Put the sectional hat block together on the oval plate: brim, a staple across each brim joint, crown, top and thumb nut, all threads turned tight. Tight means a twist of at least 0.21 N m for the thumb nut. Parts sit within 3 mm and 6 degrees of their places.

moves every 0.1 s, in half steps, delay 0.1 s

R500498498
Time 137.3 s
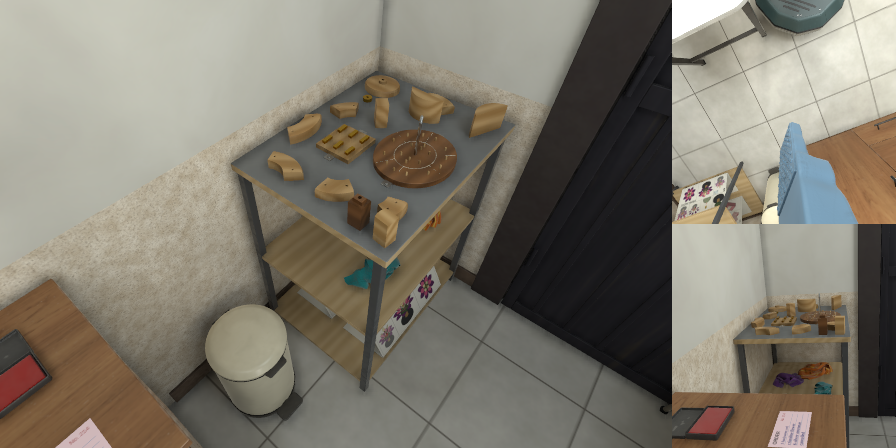C548 R529633191500600501402500482090e550501127

E510498
E534492
E568484
E601476
E622470
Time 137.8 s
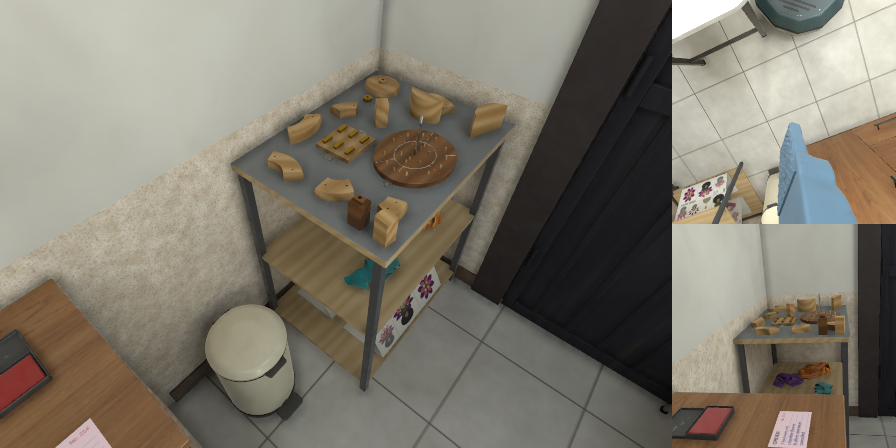C548 R529633191500600501402500482090e550501127

E626469
E612473
E580481
hold
hold
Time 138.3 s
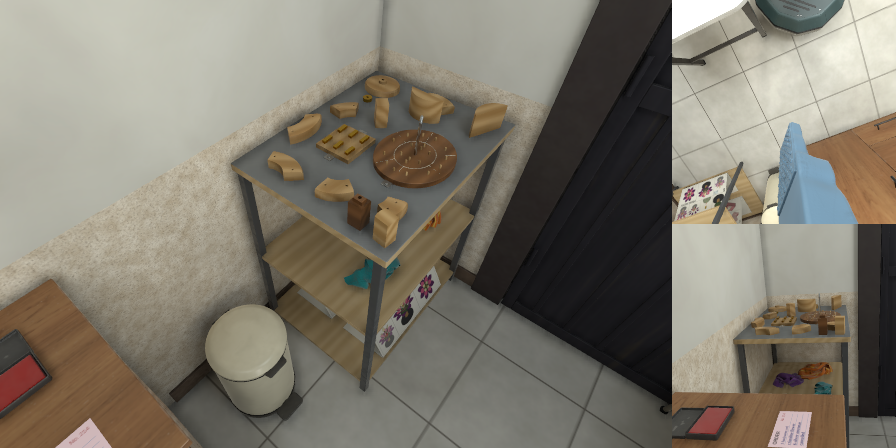C548 R529633191500600501402500482090e550501127

hold
hold
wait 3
B502502500
B507507500
B516516500
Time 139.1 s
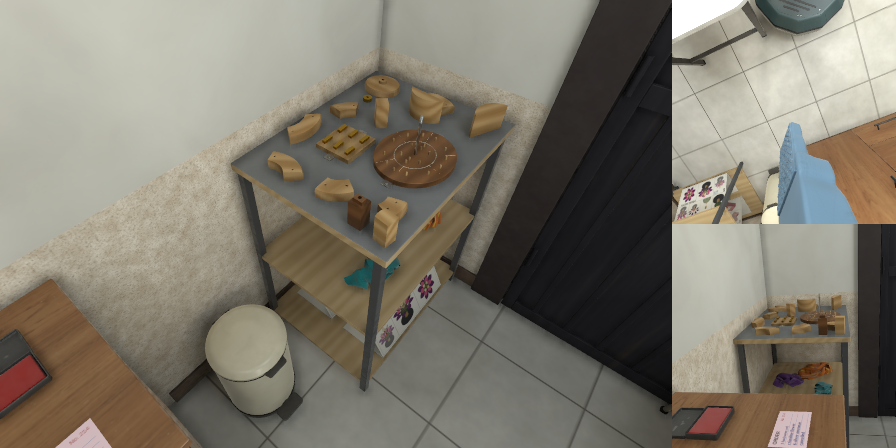C548 R529633191500600501402500482090e550501127

B524525500
B532532500
B538538500
B543543500
B546547500
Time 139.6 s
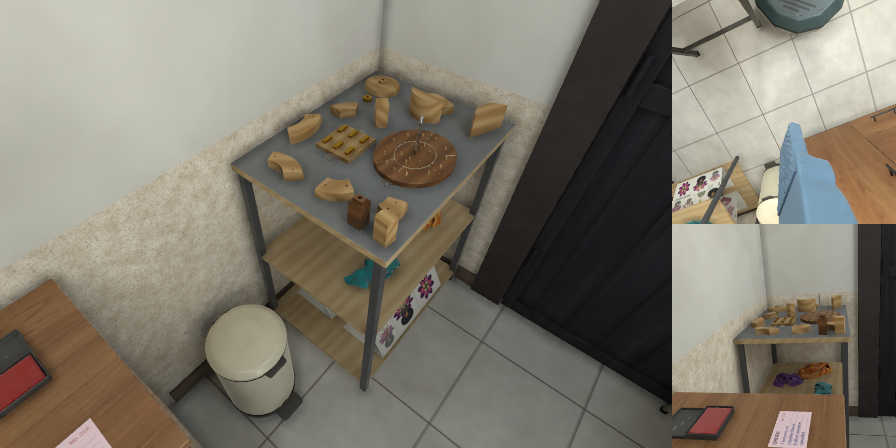C548 R514633202500600501402500482090e534502138

B548549500
B549550500
B548549500
B545546500
B541541500
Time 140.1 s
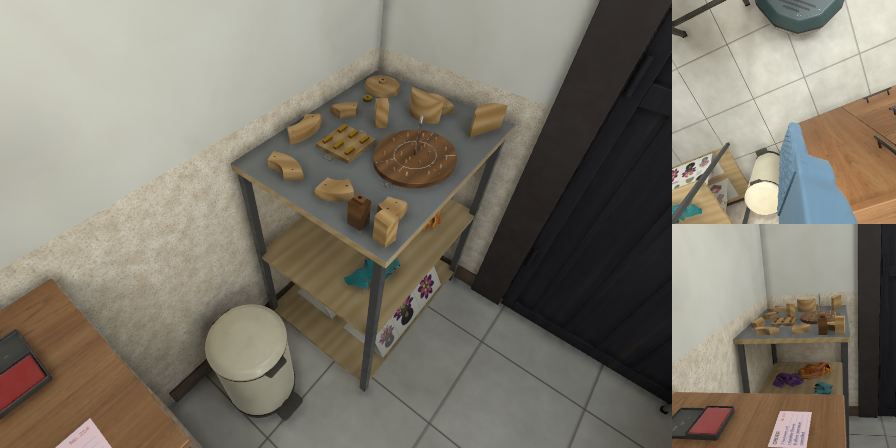C548 R484633221500600501402500482090e505501157

B535535500
B529529500
B521521500
B512512501
B505504501
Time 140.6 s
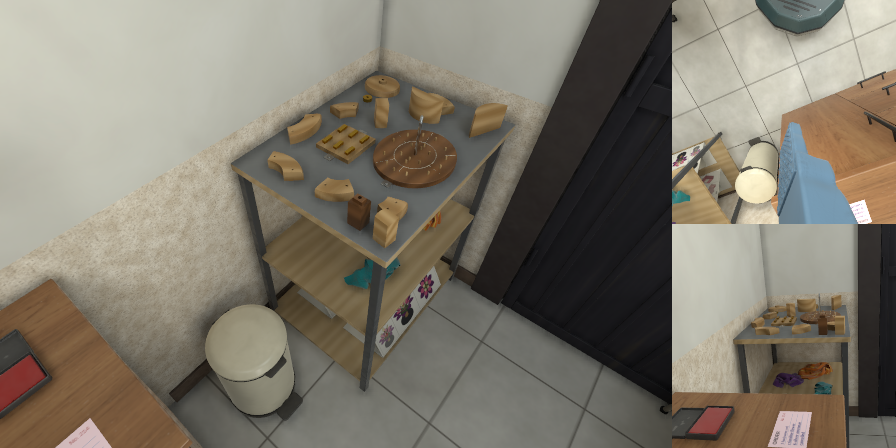C548 R464633235500600500402500482090e486501170

B508499500
B517497499
B528496500
B538495500
B547493500
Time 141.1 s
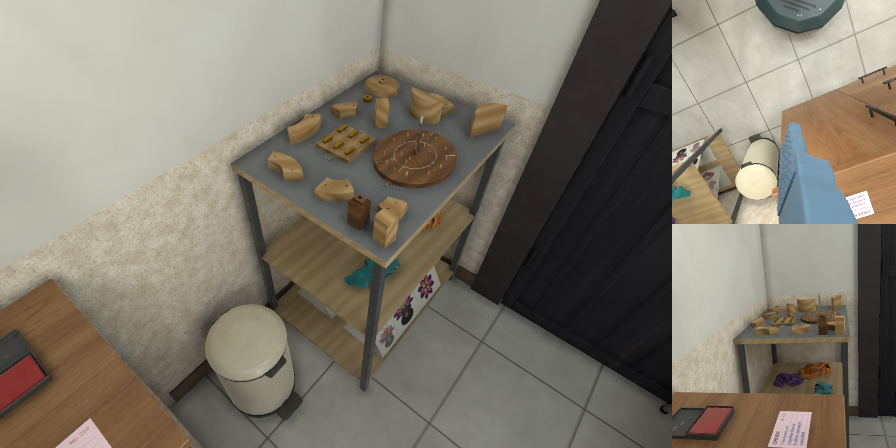C548 R463633242500600501402500482090e484502178

B555492500
B561492500
B565491500
B567491500
B568491501
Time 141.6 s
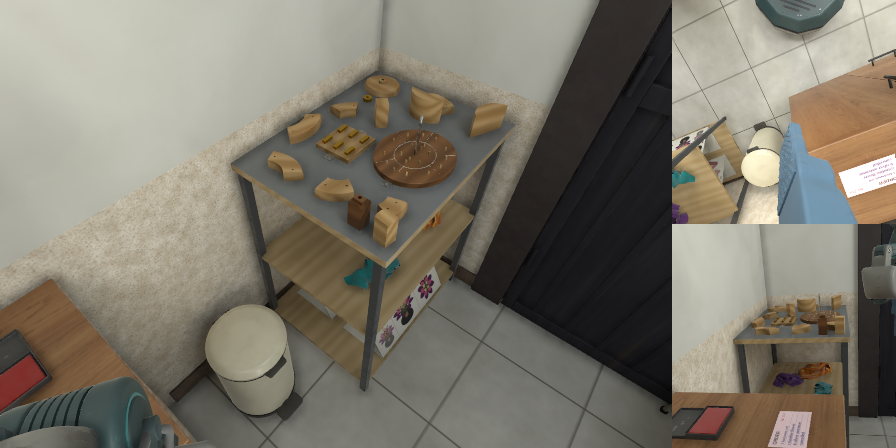C548 R462633271500600501402500482090e482502207

B567491501
B564491500
B559492500
B553493500
B545494500
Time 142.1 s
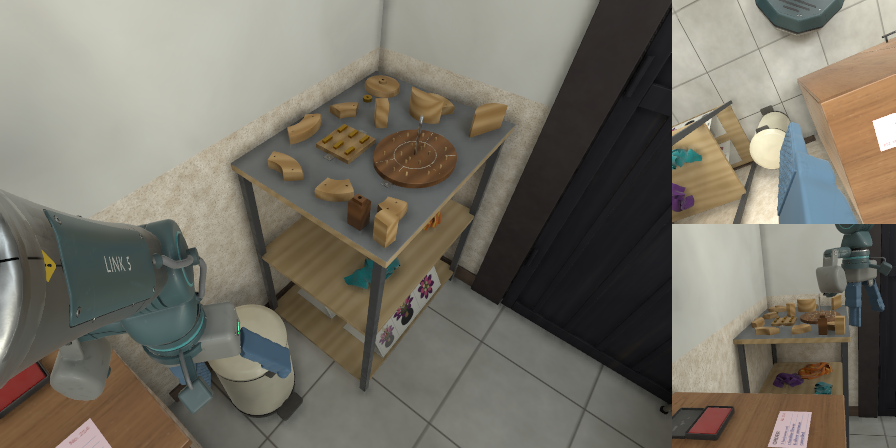C548 R460633305500600500402500482090e481501240

B536495500
B526496500
B515497500
hold
B502497501
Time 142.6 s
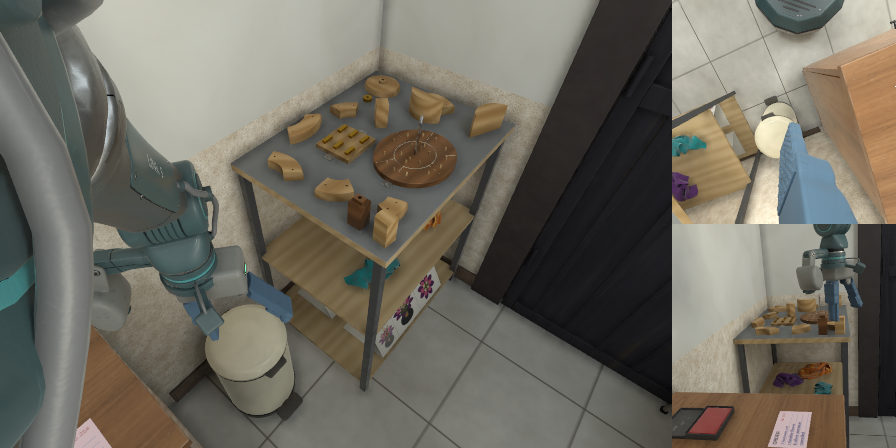C548 R459633322500600500402500482090e480501257

B504492503
B507486505
B510482506
B513477508
B515472509
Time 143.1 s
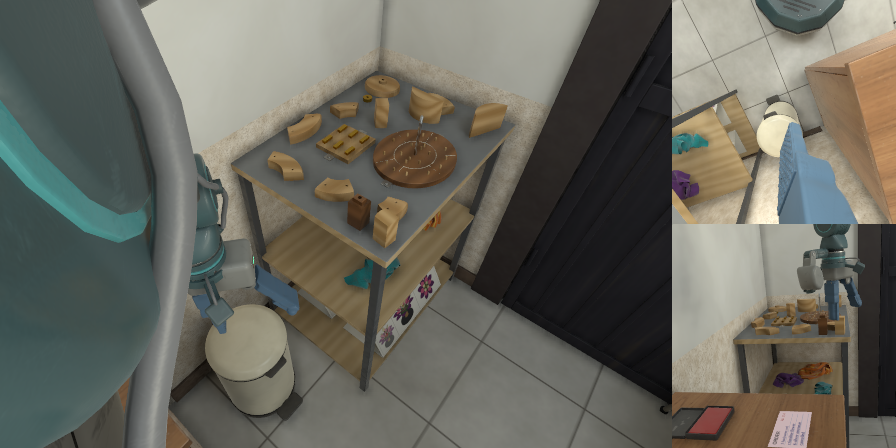C548 R462634325500600500402500481090e484502261

B518467511
B520464512
B523460514
B525455515
B527451516
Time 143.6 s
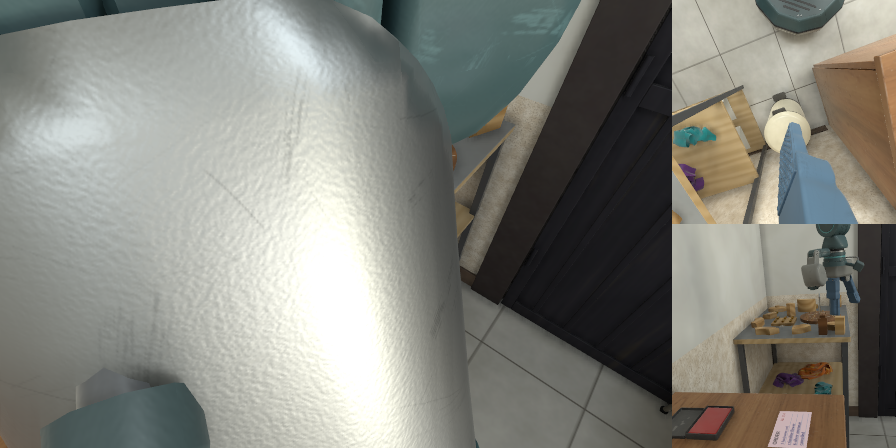C548 R472633336500600501403500477090e496501273

B529448517
B531445519
B533442520
B534440520
B536438521
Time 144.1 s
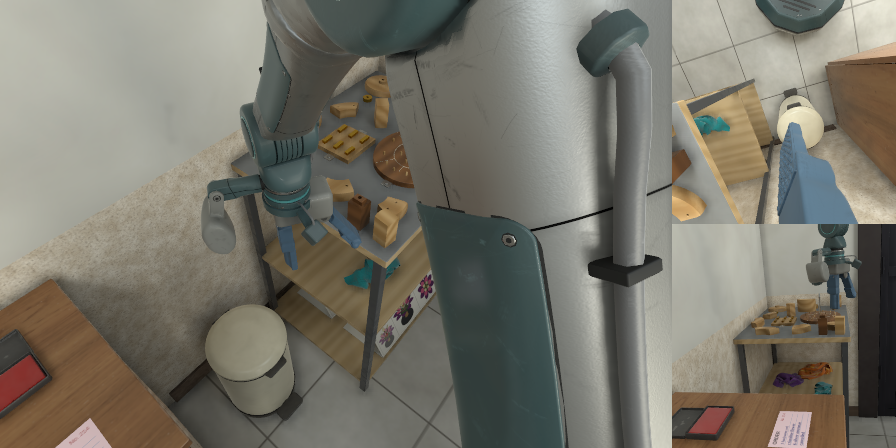C548 R485633352500600501404500471090e515501293

B537436522
B537434522
B538433522
B539432523
B539432523
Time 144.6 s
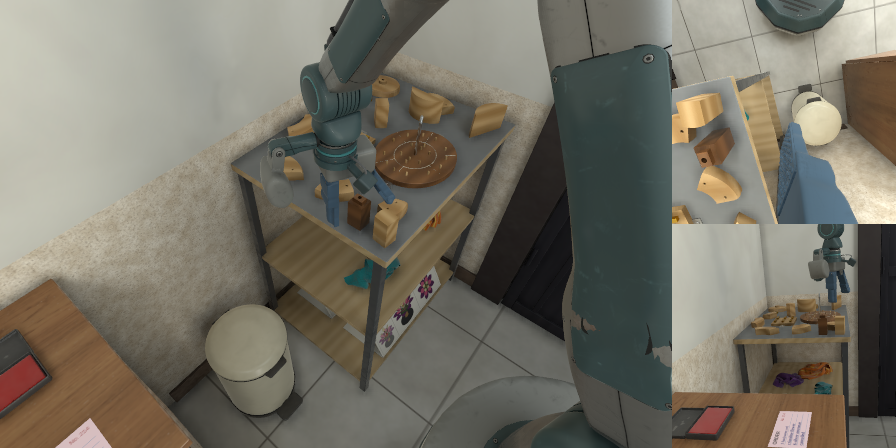C548 R503633378500600501407500463090e536501319

B538431523
B538432523
B539433523
B538434522
B537435522
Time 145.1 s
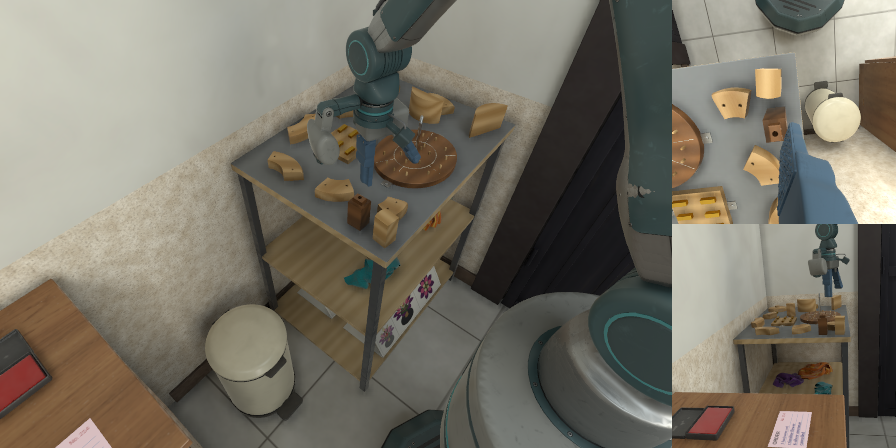C548 R518633404500600501410500455090e556501348

B536437521
B535439521
B533441520
B531444519
B530447518
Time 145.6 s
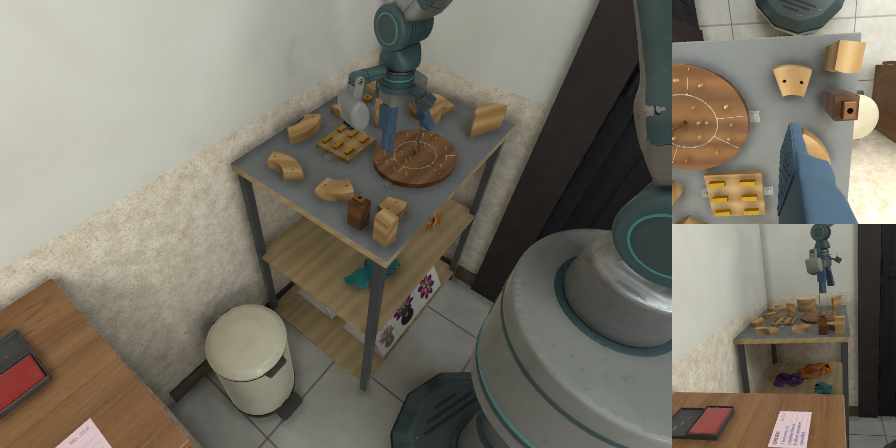C548 R529633427500600500414500449090e572501377

B528451517
B526454515
B523458514
B521462513
B519466511
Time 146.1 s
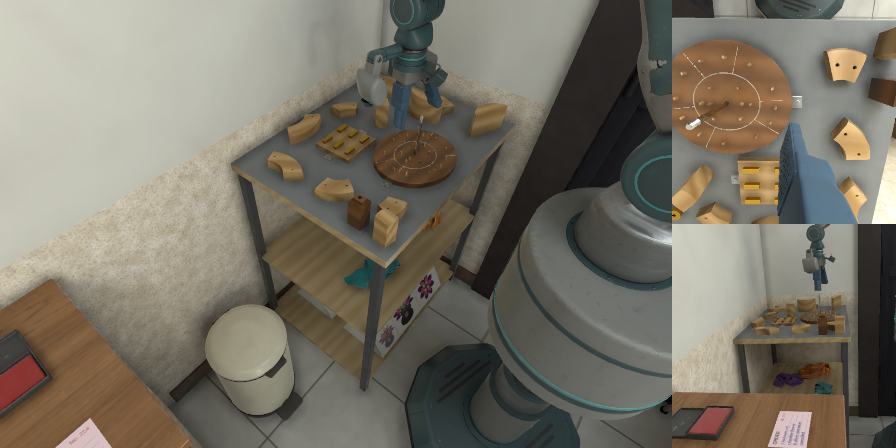C548 R538633450500600500417500444090e583501400

B516470510
B514475508
B511481507
B508486505
B505490503
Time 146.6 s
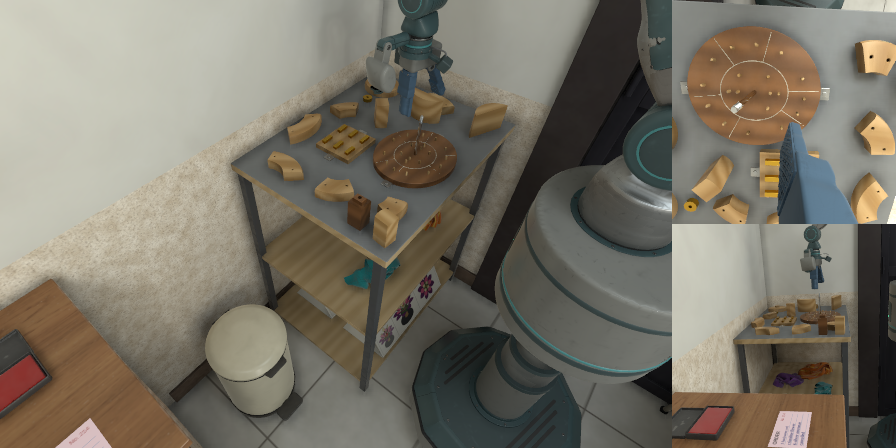C548 R543633462499600500419500441090e589501413

hold
hold
hold
hold
hold
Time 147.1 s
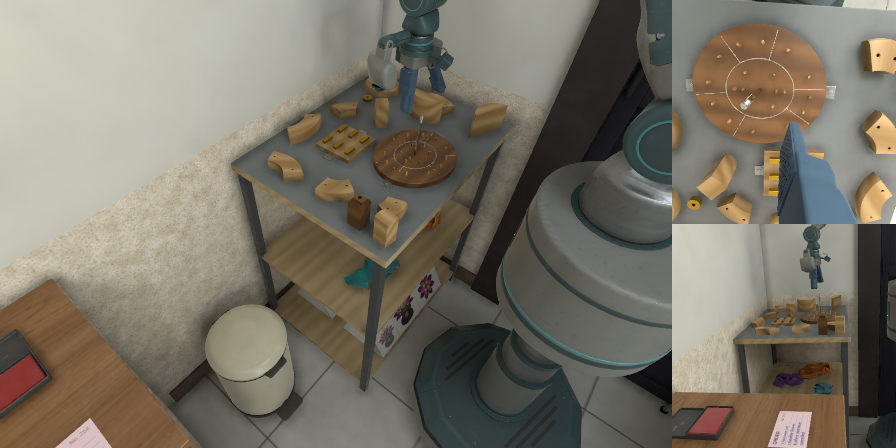C548 R543633464500600500420500441090e590501415

hold
B504495500
B512484500
B522472500
B530462501
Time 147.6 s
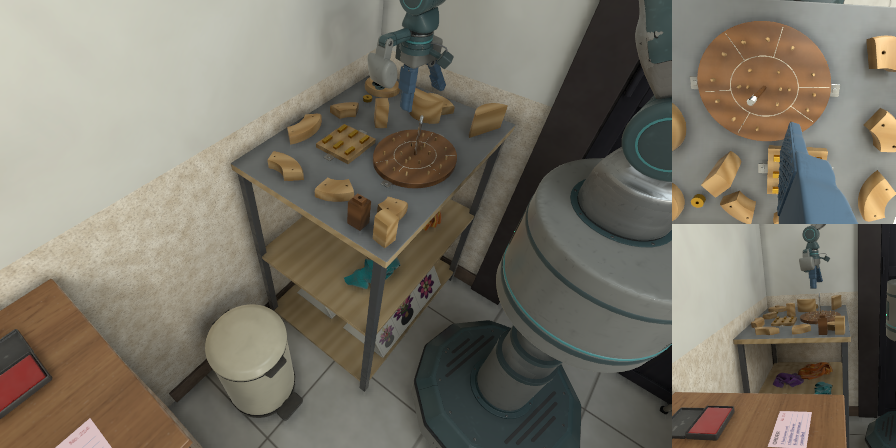C548 R544633468500600501420500441090e591501418

B533458501
B531461500
B524470500
B513483500
hold
